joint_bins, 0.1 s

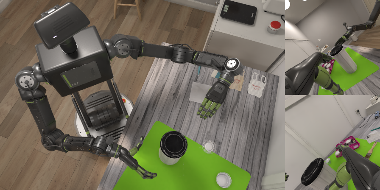R joints 42 8 -48 97 24 -39 96, 539 154 968, 8 97 -24, 100 -9 1, 96, tips 15 -36 106, 21 130 107, 4 130 108, -13 130 105, -31 125 83. L joints 31 62 11 70 112 -98 -62, 445 467 994, 23 -39 -89, -46 76 -46, 96, tips 15 12 123, 21 -106 124, 4 -106 125, -13 -107 122, -28 -104 102. Torso joints 350. Camera 699 69 1956, -40 15 -90, 40 92 -2

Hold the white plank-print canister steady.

127 127 128 127 127 129 128 255 128 128 128 128 127 129 128 128 128 128 126 130 129 126 130 128 128 128 128 128 128 128 255 128 128 128 128 128 128 128 128 128 128 128 128 128 128 128 128
